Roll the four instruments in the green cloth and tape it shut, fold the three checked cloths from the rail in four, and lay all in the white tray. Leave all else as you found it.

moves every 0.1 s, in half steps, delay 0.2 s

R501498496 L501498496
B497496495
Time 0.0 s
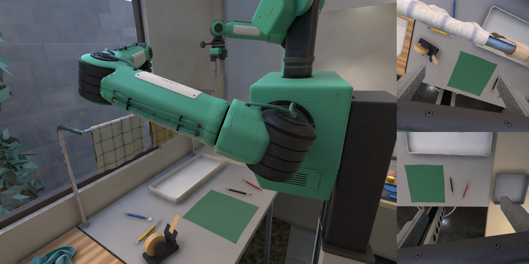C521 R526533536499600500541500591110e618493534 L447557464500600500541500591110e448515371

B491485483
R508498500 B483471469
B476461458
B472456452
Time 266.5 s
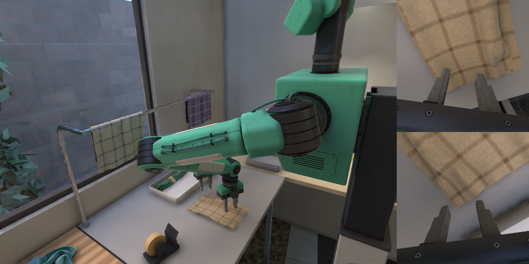C521 R501673493500600500408500461039e581601538 L528673450501600500592499538039e464574397

R509494503500536500500 L457492496500534500500
R509494503500536500500 L456496505500534500500e490480482
R509494501502534499500 L454498512500536500500e493496477
R508496500502534499500 L453500517500534500500
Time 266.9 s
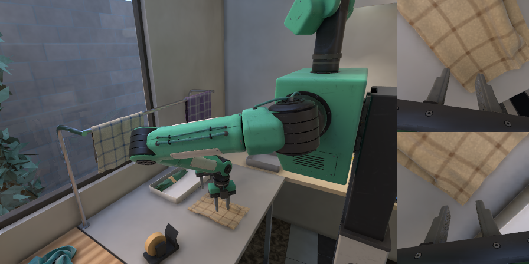C521 R503672495500600500401500487039e584603539 L519671448501600500599499513039e461566394

R506496498500534500500 L451500517502534499500
R508498500500534500500 L451500519502536501500
R510500499500534500500 L451500519501536502500
R508500498500532500500 L452500521500534500500e499498498
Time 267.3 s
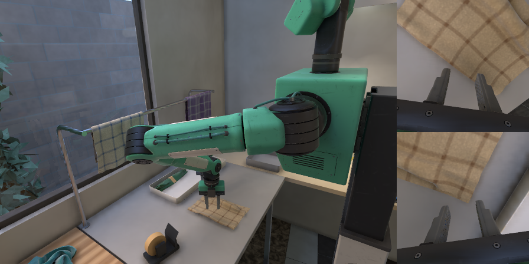C521 R504671495500600500401500513039e586605539 L508671451501600500599499487039e460564390

R505500496500528500500 L452502521500534500500e499510490
R506502494500528500500 L454506520500532500500e501512496
R506504494502530499500 L458510521502530501500e502504508
R504508493502528499500 L464514526502524501500
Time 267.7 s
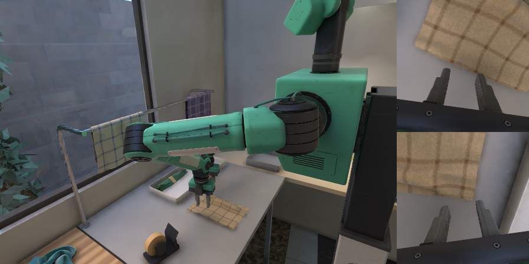C521 R506672495500600500407500536039e588607538 L497672456501600500592499462039e459562389

R501512491501524502500 L469518528501518502500
R501512491501516502500 L478518525500514500500
R501510491500508500500e494502494 L486512517500508500500
R501504496500504500500 L495504506
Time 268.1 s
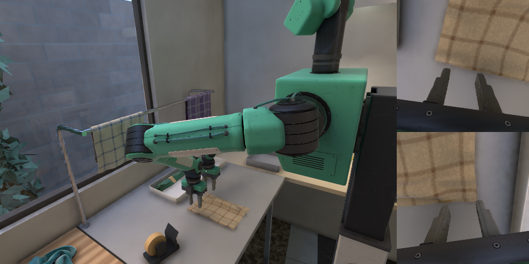C521 R506674493500600500416500554039e589610536 L489675461501600500584499445039e460564392

hold
R502498499 L502500499
hold
hold
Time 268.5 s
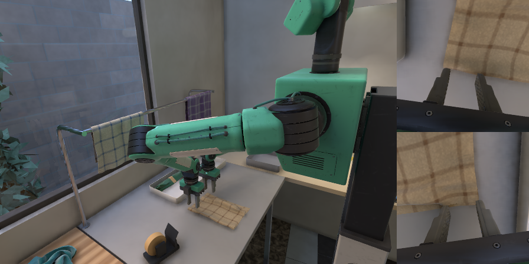C521 R506675492500600500419500558039e589611535 L487677464501600500582499442039e461565394

R502502499 L502502499
R501506498 L502506501
R501514498498500501500 L503512503502502499500
R501520496497500503503 L503518503504502499503
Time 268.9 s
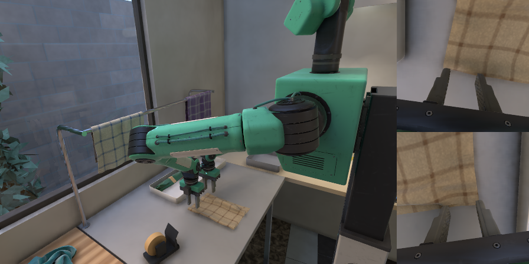C521 R506675493500600500419500558039e589611535 L487677464501600500582499443039e461565394

R501524496497500503500 L503522503
R501522496497500503500 L503520503502500499500
R501516496 L503514503502500499500
R501510498 L501508502
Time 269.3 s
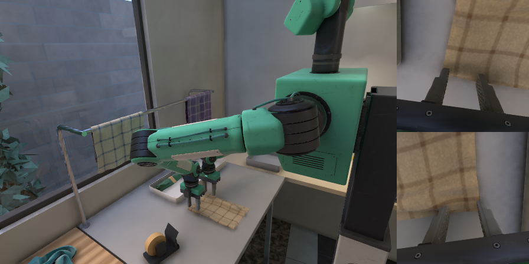C521 R506680492499600498418500558042e590612534 L487682465502600502581500442042e462568394

L502504501
L502500499
hold
hold
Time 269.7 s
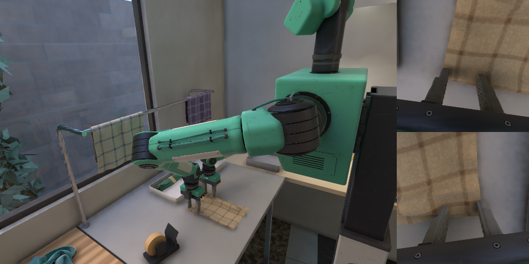C521 R506683491498600497419500558042e590613533 L487684466502600502581500442042e462570395

hold
R500502500 L502502499
R500504500 L502504499
R501506498 L502506499
R501506498 L502506499
R502504499500500500497 L502504499
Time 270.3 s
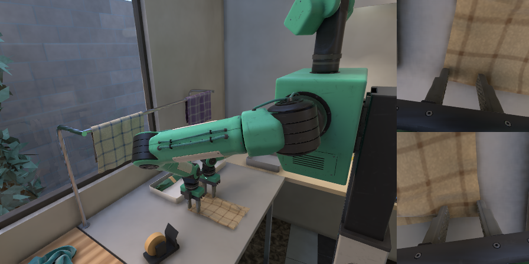C521 R505683492498600497419500558042e590614533 L487684466502600502581500442042e462571395

R502504499500500500496 L501504498
R502506499 L501506498
R502506499500500500497 L502506499500500500495
hold
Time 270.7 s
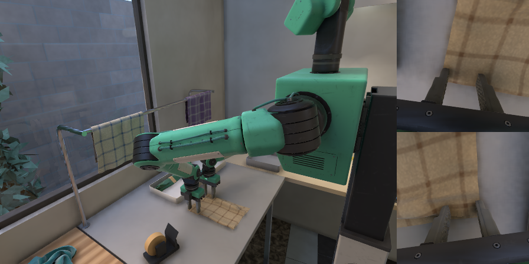C521 R505684491498600497419500558039e590614532 L487685466502600502581500442042e463572395

hold
L503506497
R504506499500500500497 L503506497500500500496
hold
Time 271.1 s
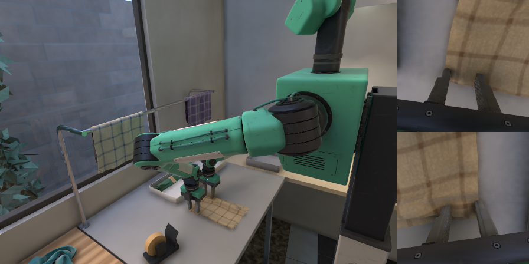C521 R505684491498600498419500558036e590614532 L487685466501600503581501442037e463572395

R504504499500500500496 L503504497499500498496
hold
R502506499499500498495 L503506497499500498495
hold
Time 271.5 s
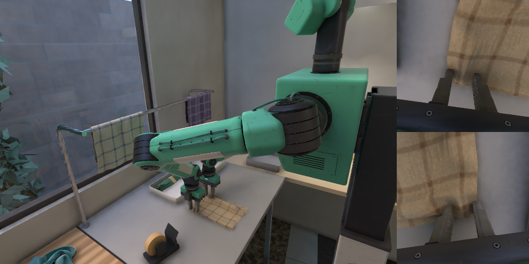C521 R505684491498600498419499558030e590614532 L487685466501600503581501442030e463572395

R502504499500500500496 L503504497500502500496
hold
R504506499498500501495 L503506497499500498495
hold
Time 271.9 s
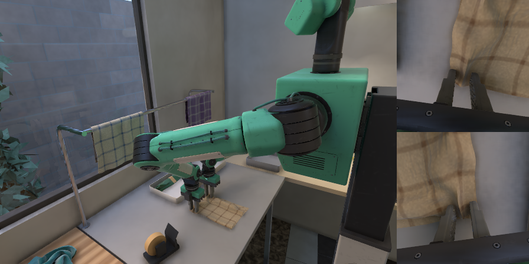C521 R505684491498600497419500558022e590614532 L487685466501600503581501442022e463572395

R504504499500500500496 L501504496498500501495
hold
R504506501500498500496 L501506498500500500497
hold
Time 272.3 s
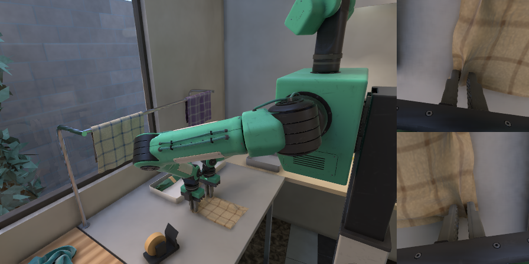C521 R505684491497600497419500558014e590614532 L487685466501600503581501442013e463572395

R502506499499500498496 L501504496499500498496
hold
R502506501500500500497 L501506498498500501497
hold
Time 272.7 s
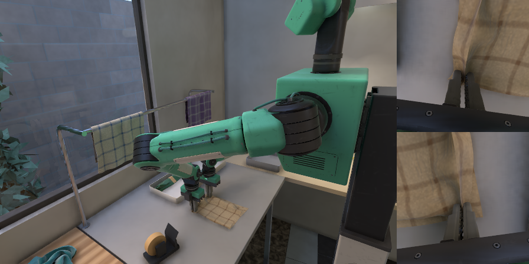C521 R505684491498600497418500557003e590614532 L487685466502600503581500442007e463572395

hold
hold
L501504496500500500497
hold
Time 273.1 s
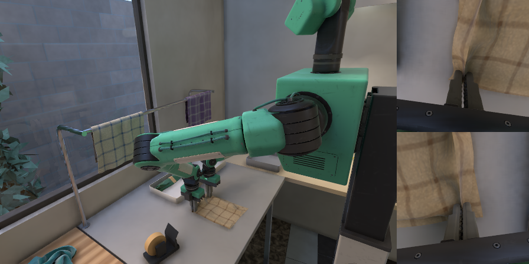C521 R505684491497600497418500557002e590614532 L487685466502600503581500442004e463572395

L501506496
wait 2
R504506501502502499510
R504504501501502498507
R504504501501502498513
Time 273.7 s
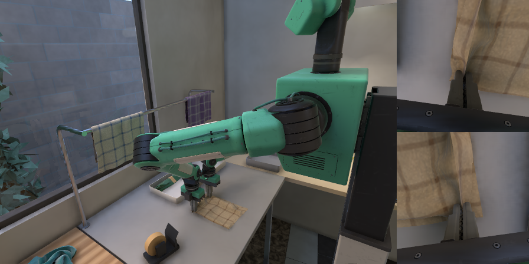C521 R505684491497600497418500558002e590614532 L488685466502600503581501442002e463572395

hold
hold
hold
R502506501500500500507
hold
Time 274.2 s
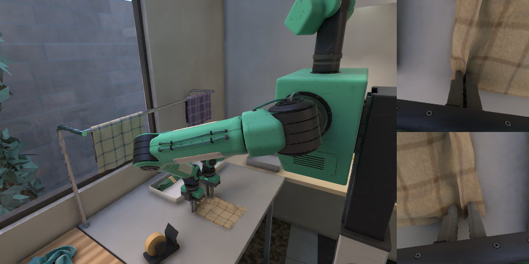C521 R505684491498600497419500559015e590614532 L488685466502600503581500442002e463572395

R502504501
hold
R502504499502500499507
hold
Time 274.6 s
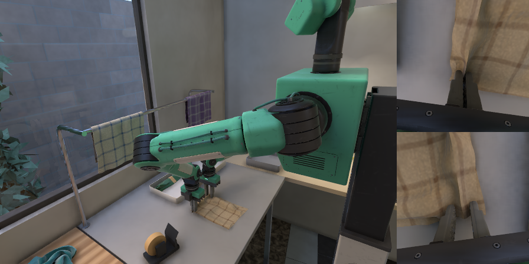C521 R505684491498600497419500558022e590614532 L488685466502600503581501442002e463572395

hold
hold
R502504499499500498507
hold
hold
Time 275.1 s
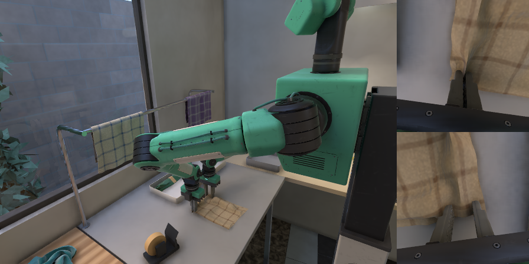C521 R505684491498600498419500558028e590614532 L488685466502600503581500442002e463572395

hold
R502504501500500500507
hold
hold
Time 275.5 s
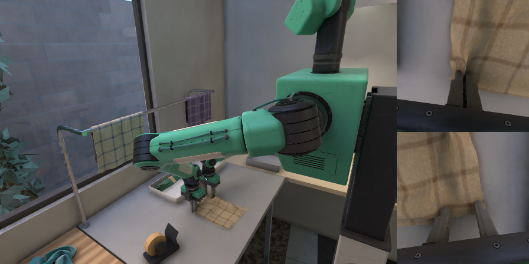C521 R505684491499600498419500558035e590614532 L488685466502600503581501442002e463572395

hold
R501504502500500500505
R499504502499500498500
R497504503499500496506
R497504503498500494500
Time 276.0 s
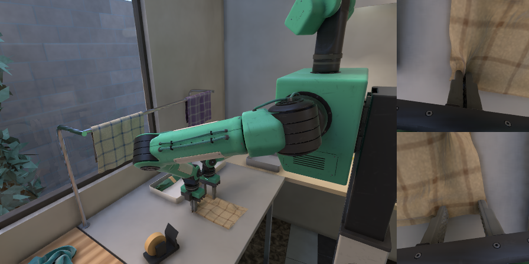C521 R505684491498600498419500558046e590614532 L488685466502600503581501442002e463572395

R497504505499500496504
R497504505499500496500
hold
hold
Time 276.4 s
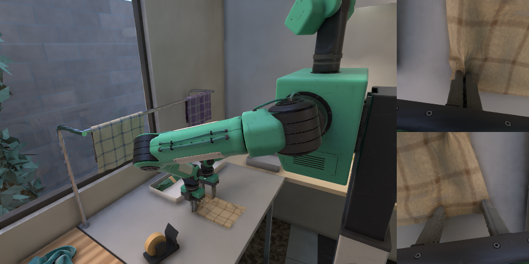C521 R504684492501600497419502558055e588614532 L488685466502600503581501442002e463572395

hold
R503504503
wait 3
R502496501
R501494502499502498497
R495494506
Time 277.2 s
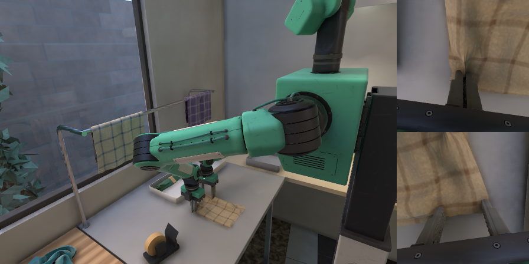C521 R504684492501600496419503558055e588613531 L488685466502600503581501442002e463572395

R488494510
R485496513
R485500513
R490504507
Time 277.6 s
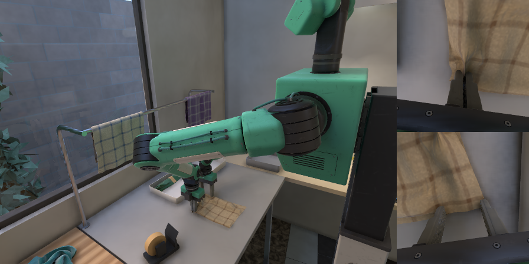C521 R502683494502600496419504559052e587613532 L488685466502600503581500442002e463572395

R494506502
hold
hold
hold
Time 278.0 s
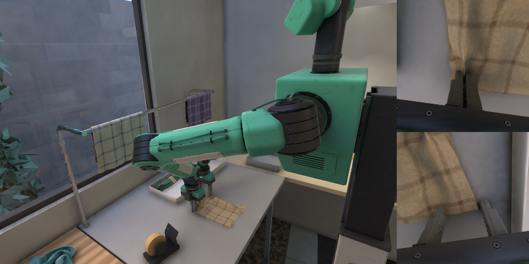C521 R500684495502600496419504559052e585612531 L488685466502600503581500442002e463572395

R502500499
R502504499
R502506499
R502506499
R502508499
hold
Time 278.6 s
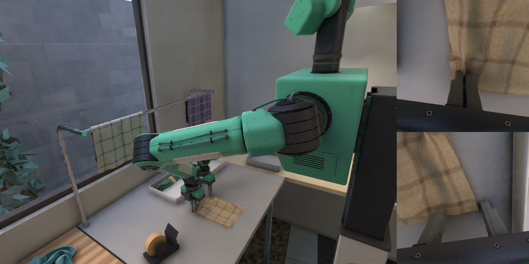C521 R500684495502600496419504559052e585613530 L488685466502600503581500442002e463572395

R502506499
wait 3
R499506498
R498506494498498499500
R498504492
R498504492500498500500
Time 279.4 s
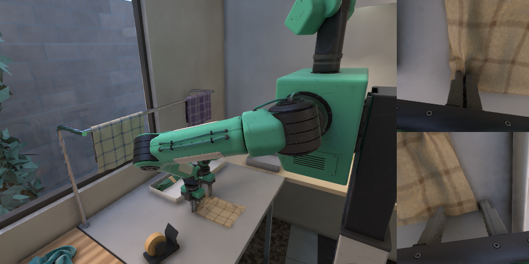C521 R500684495502600496419504559052e585613530 L488685466502600503581501442002e463572395

hold
R498504492
R500504494498498501496
R502504493
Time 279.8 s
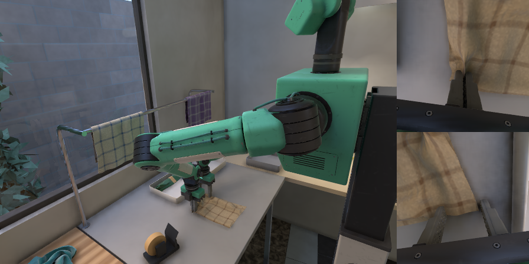C521 R500684495502600497419503558052e584613530 L488685466502600503581500442002e463572395

R505504494498498501495
R505504494
R506506494499500498495
hold
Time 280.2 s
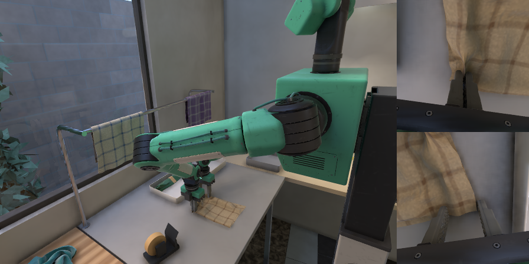C521 R500684494502600497418503558044e584613530 L488685466502600503581500442002e463572395

R507506496500500500496
R508506493498500501500
R509506495498500499497
R507506496
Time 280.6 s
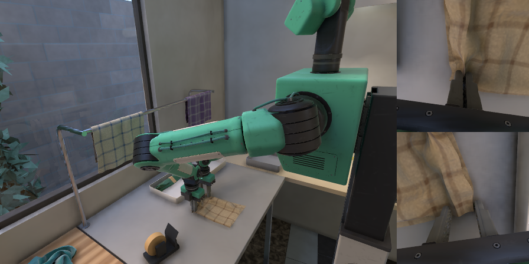C521 R500684494502600497418504558035e585613530 L488685466502600503581500442002e463572395

R507506496499500498495
R509506495
R509506495499500498496
R509506495
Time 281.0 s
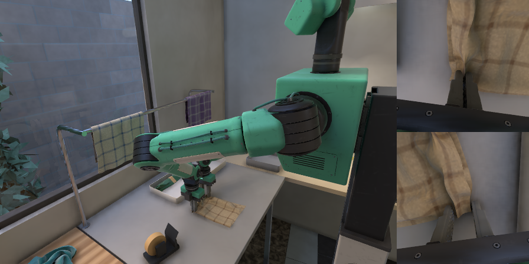C521 R501684493503600495418505558027e585613530 L488685466502600503581500442002e463572395

R507506496499500498496
R509506495
R509506495500500500495
hold
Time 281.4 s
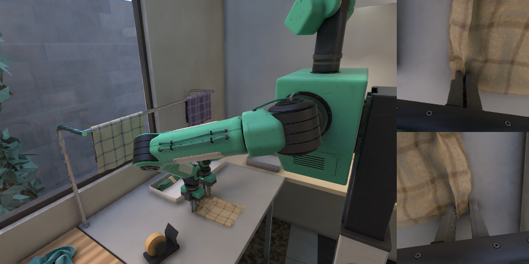C521 R502684493504600495419506558020e585613530 L488685466502600503581500442002e463572395

R508506498500500500492
R509506495
R509506495
hold
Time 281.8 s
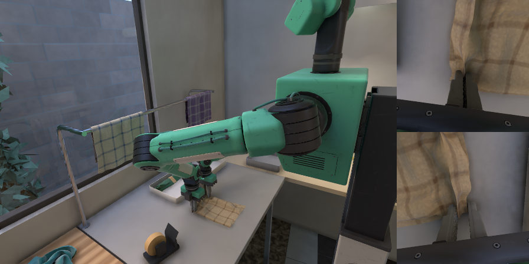C521 R503684492504600495418506558016e586614530 L488685466502600503581500442002e463572395

R507506496499500498493
R509506495
hold
hold
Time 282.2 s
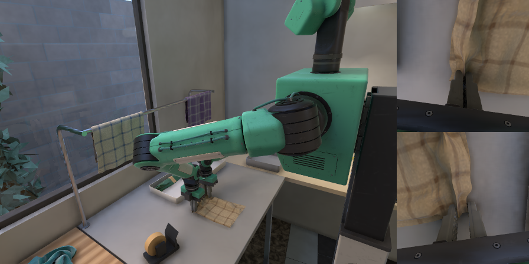C521 R503684492504600495419506558016e586614530 L488685466502600503581500442002e463572395

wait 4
R504502499502500501500 L499502498
R506496498503500503500 L499496498
R504486499502500506500 L499486498
R502476501502500508500 L499476498
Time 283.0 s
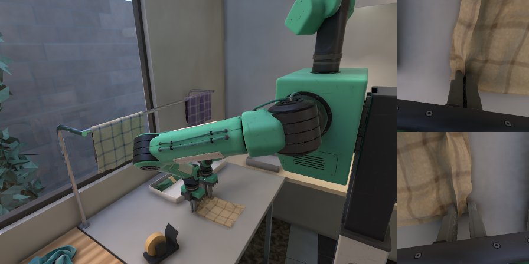C521 R504684491504600495418506558016e587614530 L488685466502600503581500442002e463572395

R502470501505500509500 L500472500
R502470501504500507500 L502470501501500502500
R500470500504500505494 L501468502501500504500
R498470501 L500468500501500504500
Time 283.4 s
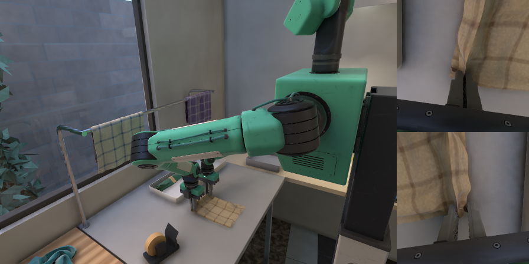C521 R504680492498600498418500558015e589613533 L487681466502600503581500442002e462570394

R498470501503500503500 L500470500503500503500
R500472500 L500472500503500503500
R502478499501500502500 L500480500e498486499
R500486500501500502500 L502488499501500502500e499488504
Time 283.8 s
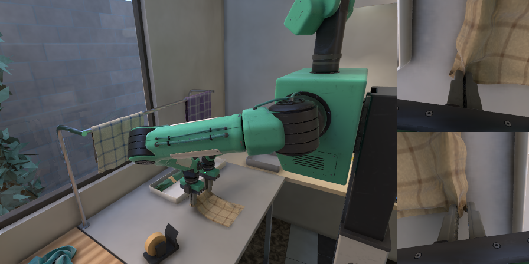C521 R504674492495600500418496558014e590611535 L487675466499600504581503442002e461565392

R500492500 L502494499
hold
hold
R502500499
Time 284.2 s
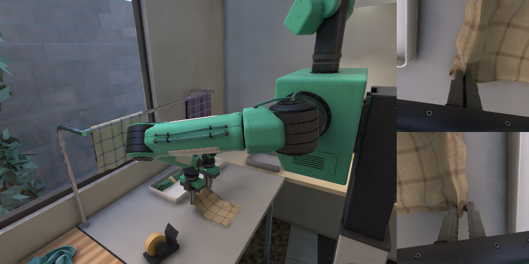C521 R504671492494600501418495558014e590610536 L487672466498600505581505442002e460563392

hold
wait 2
R502494499 L502494499
R500488500501500502500 L500488500501500502500
R499480502503500503500 L498480501503500503500
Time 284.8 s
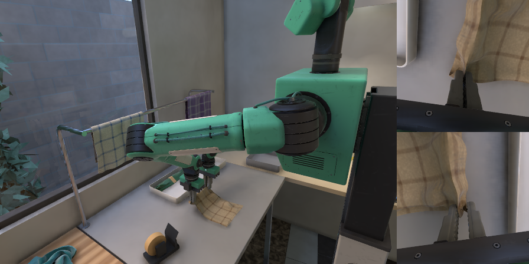C521 R504671492494600501418495558014e590610536 L486672466498600505581505442002e460563392

R499472502503500503500 L499472502503500503500
R499462502504500505500 L499462504504500505500
R497454505504500507500 L497452505504500507500
R496448507504500507500 L495446506507500508500
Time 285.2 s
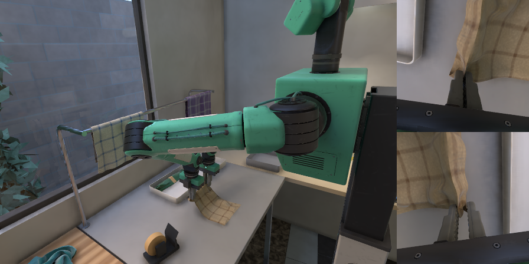C521 R503666493492600502419492558014e590609537 L486667467496600507581507442002e459560391

R494442508504502507500 L495442506507500508500e496464493
R492440509507502508500 L494440506507500508500e496458493
R492440509507500510495 L494442508507500510500
R489440512508500512500 L491442511508500512500
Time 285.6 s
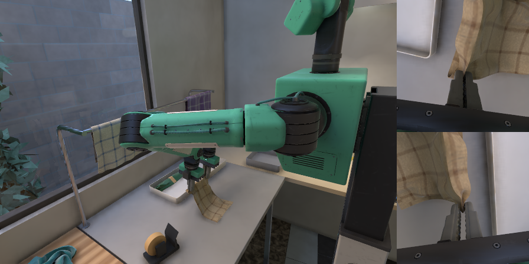C521 R502654494486599506420485558008e589606540 L485656468490599512580515443002e458553389

R488442514510500514500 L489440512508500514500
R484442517511500515500e494470514 L486440515511500515500
R482444518512500517500 L482444516512500517500
R481442518514500519500 L480444517514500519500
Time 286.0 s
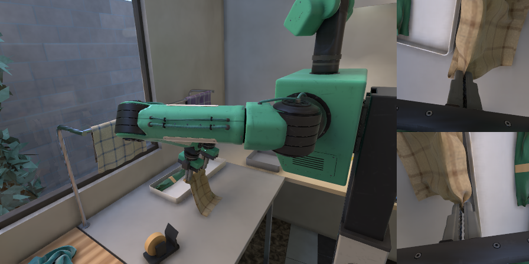C521 R500643497478597512421475557005e588601543 L482645471482597517579524444002e458546387

R479444519515500521500 L479444519515500521500
R475444522515500521500 L475446522515500521500
R474450525515500521500 L474450525515500523500e504478507
R469458528515500523500 L468458526515500523500
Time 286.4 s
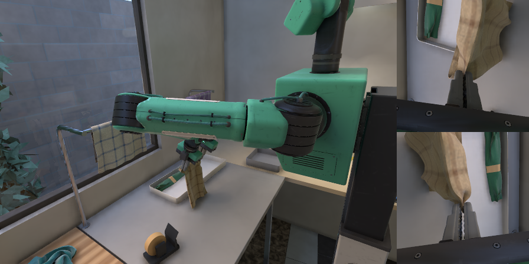C521 R495630502464590522427458553005e588596546 L477631475468591528574542448002e458540385

R466468531515500523500 L465466529515500523500
R462480533517500522500 L462478533515500521500
R458486534517500522500 L458486534515500523500
R455490537515498523500 L453492537515500523500
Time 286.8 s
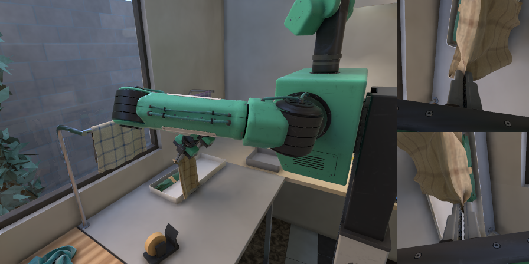C521 R488622508450581532435441547005e587592548 L470623482454581537566559453002e458536386

R453494539515498521500 L453494537515500521500e501516518
R455500537514500519500 L455500537514500519500e501518518
R454504535512500519500 L454504535514500519500e505524524
R456510534512500517500e492514494 L455512530512500517500
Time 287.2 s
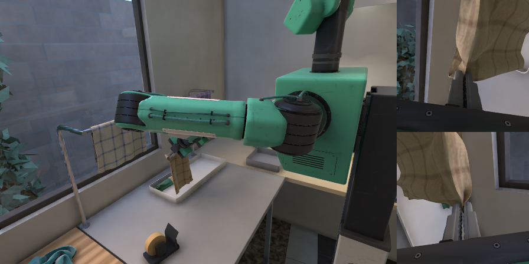C521 R479620515440570539443428540005e588592548 L461622489444570544557572459002e458539389

R458514534510500514500e489506493 L456512532508500514500
R463516528507500510500 L461516529507500510500
R471526521507500508500 L470526519507500508500
R483526512 L483526512
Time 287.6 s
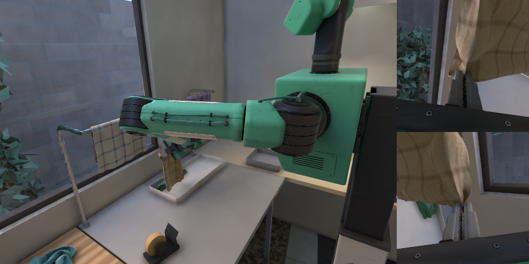C521 R467623524432558545453418533005e586593547 L450624498436558550547582466002e459543393

R495526504501500504500 L493526504
R500518500 L500518500501500502500
R502510499 L504510499
L501504498
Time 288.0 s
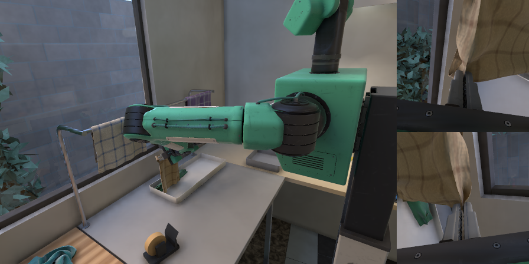C521 R464629527430554546456416532005e585596544 L446630500434555552545584468002e460550395

hold
hold
hold
hold
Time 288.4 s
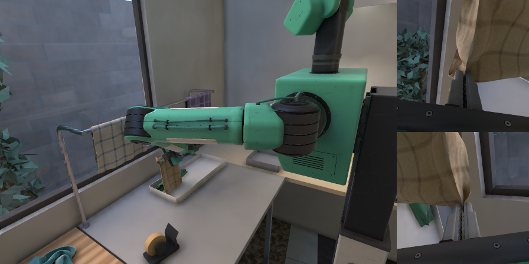C521 R464630527430554546456416532005e585596544 L446632500434554552544584468002e460551396

hold
hold
hold
hold
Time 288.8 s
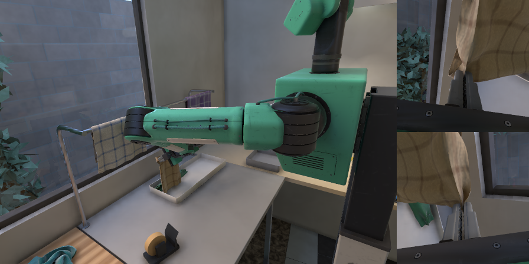C521 R464630527430554546456416532005e585596544 L446632500434554552544584468002e460551396

hold
hold
hold
hold
